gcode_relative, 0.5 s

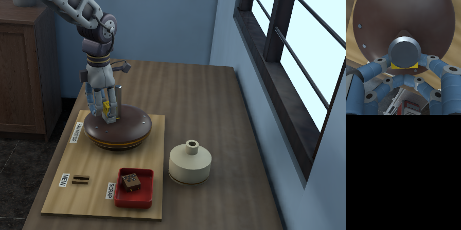R 617 509 927, 1 1 -100, 48 -88 0, 29, tips 19 -20 145, 18 24 145, -18 5 141, -18 -5 140. Camera 766 -454 1523, 5 85 -53, 100 -1 7

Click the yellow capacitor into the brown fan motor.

G91 G1 X-0.2 Y0.0 Z18.3 A0.0 B0.0 C0.0 S14.0
